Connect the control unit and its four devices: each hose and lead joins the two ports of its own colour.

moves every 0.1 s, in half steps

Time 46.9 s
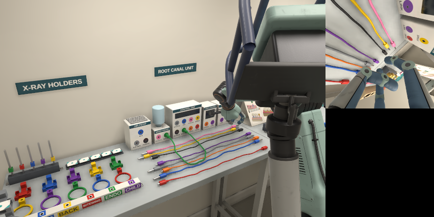C522 R591623500539580545553440560031t500528602i519510647m482510647e593553390

R579516515500548498500
R566518512500542498500
R549520509500532498500
R534520507500520500500
R521518503
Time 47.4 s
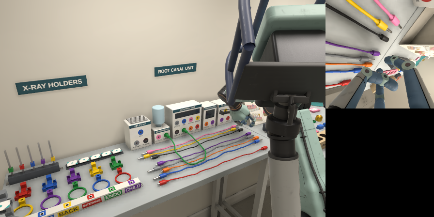C522 R609628502552580528571441538031t500528602i519510647m482510647e592558401

R511514502
R502508500
R500504500
hold
hold
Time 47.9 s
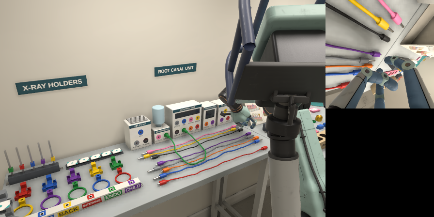C522 R609630502552580528571440538031t500528602i519510647m482510647e593558401

R499518504502498498500
R500536508502496498500
R500542508500496500500
R501540504
R500530502
